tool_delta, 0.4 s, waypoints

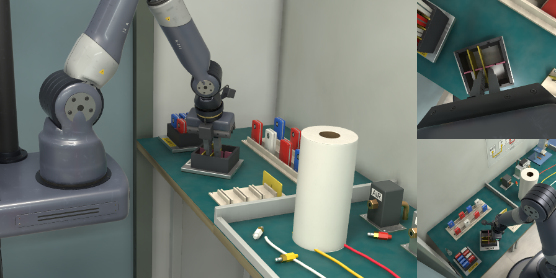R 34 631 1631, 11 95 30, 95 0 -33, 11. Base. Camera 677, 1 34 94, 100 -3 0

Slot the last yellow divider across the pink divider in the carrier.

R504501484 B500500500
